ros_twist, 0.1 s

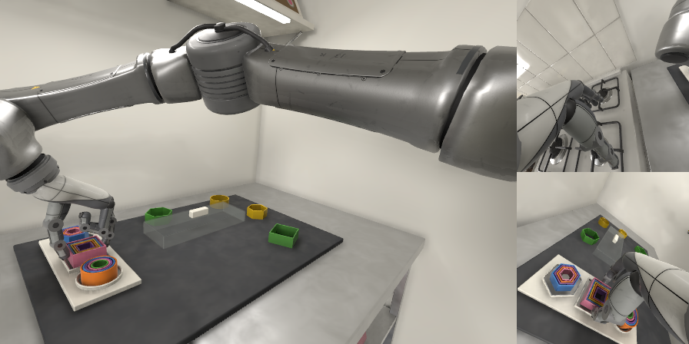R 702 -330 51, 2 -1 -100, -45 -89 0, 31, tips 13 17 134, 17 81 135, 7 48 68, -11 47 60. L 674 0 254, 0 0 -100, -100 0 0, 104, tips 9 10 133, 25 -112 135, 7 -113 135, -11 -113 131. Base. Camera 291 8 320, 27 -93 -23, -95 -30 9

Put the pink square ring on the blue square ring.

right_twist: {linear: {x: -0.004, y: 0.004, z: -0.003}, angular: {x: 0.00, y: 0.00, z: 0.00}}
right_gripper: {position: 0.016}
right_thumb: {thumb_x: 0.000, thumb_y: -0.032, thumb_z: 0.003}
right_index: {index_x: 0.003, index_y: 0.026, index_z: 0.004}
right_middle: {middle_x: 0.000, middle_y: 0.000, middle_z: 0.000}
right_ring: {ring_x: 0.000, ring_y: 0.000, ring_z: 0.000}
left_twist: {linear: {x: 0.000, y: 0.000, z: 0.000}, angular: {x: 0.00, y: 0.00, z: 0.00}}
left_gripper: {position: 0.104}
left_thumb: {thumb_x: 0.000, thumb_y: 0.000, thumb_z: 0.000}
left_index: {index_x: 0.000, index_y: 0.000, index_z: 0.000}
left_middle: {middle_x: 0.000, middle_y: 0.000, middle_z: 0.000}
left_ring: {ring_x: 0.000, ring_y: 0.000, ring_z: 0.000}
cmd_vel: {linear: {x: 0.000, y: 0.000}, angular: {z: 0.00}}
